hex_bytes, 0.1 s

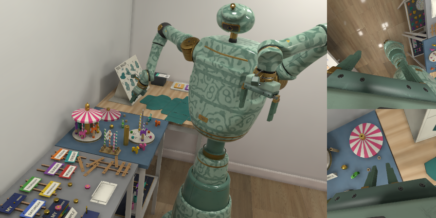R -111 823 1863, -40 90 16, 37 0 93, 25. L 377 446 1021, 0 100 0, -65 0 76, 110. Base. Camera 948, 4 42 91, 99 -11 0

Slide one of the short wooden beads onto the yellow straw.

7F87F288386A854757C53800800800800800800000800800800
